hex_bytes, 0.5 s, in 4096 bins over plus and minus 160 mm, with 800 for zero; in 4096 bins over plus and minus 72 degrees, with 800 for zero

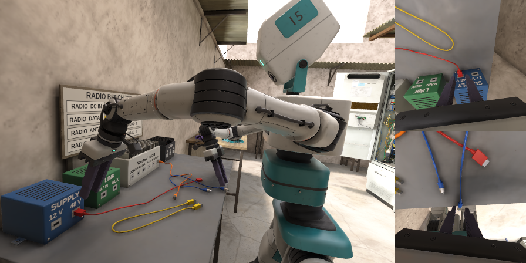R 151 357 874, 37 91 -20, 48 0 88, 27. L -292 275 539, -37 92 10, -25 1 -97, 31. Base. Camera 397, 1 14 99, 100 -8 0

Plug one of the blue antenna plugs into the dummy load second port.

86B7F28E8800800800FFF800800800800800800C28800800800
